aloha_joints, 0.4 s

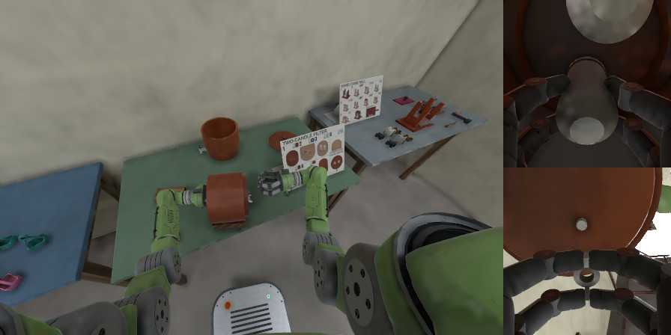R joints 22 14 7 74 140 -141 -102, 504 -112 197, 5 99 -10, -94 8 34, 0, tips 19 -7 130, 18 7 130, -18 7 130, -18 -8 130. L joints 10 13 18 48 135 -131 -144, 507 25 159, -7 -100 1, 100 -7 0, 26, tips 18 21 145, 18 -21 145, -18 -22 145, -18 22 145. Torso joints 734. Base. Head -10 50. Camera 110 -14 796, 63 -11 -77, -17 -98 0
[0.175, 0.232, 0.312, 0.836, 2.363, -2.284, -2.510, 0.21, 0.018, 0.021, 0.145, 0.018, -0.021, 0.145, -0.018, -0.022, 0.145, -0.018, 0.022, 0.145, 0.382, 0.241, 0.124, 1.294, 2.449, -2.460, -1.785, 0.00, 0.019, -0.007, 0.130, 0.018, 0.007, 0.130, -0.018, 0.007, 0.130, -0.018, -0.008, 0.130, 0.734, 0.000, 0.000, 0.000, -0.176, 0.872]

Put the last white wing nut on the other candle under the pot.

[0.173, 0.230, 0.312, 0.837, 2.363, -2.281, -2.511, 0.09, 0.017, -0.008, 0.132, 0.022, 0.021, 0.120, -0.014, 0.022, 0.117, -0.014, -0.022, 0.119, 0.379, 0.242, 0.116, 1.285, 2.446, -2.452, -1.805, 0.00, 0.019, 0.010, 0.117, 0.018, -0.020, 0.108, -0.018, -0.021, 0.103, -0.018, 0.021, 0.102, 0.734, 0.000, 0.000, 0.000, -0.176, 0.872]
